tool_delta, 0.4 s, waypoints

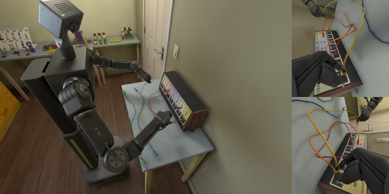R 163 710 524, 58 81 4, -15 6 99, 2, tips 11 29 105, 14 49 106, 5 38 53, -9 35 47, -18 35 43. L 38 717 973, 53 79 32, -50 -2 87, 3, tips 13 -29 105, 14 -50 106, 5 -38 53, -9 -35 47, -18 -35 43. Base. Camera 851, 1 68 73, 100 -1 0

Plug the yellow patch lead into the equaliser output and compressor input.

R458526507476498485498t504517494i501485494m500500500r500500500l500500500 L466467502527504527497t502486496i502514495m500501501r500500500l500500500
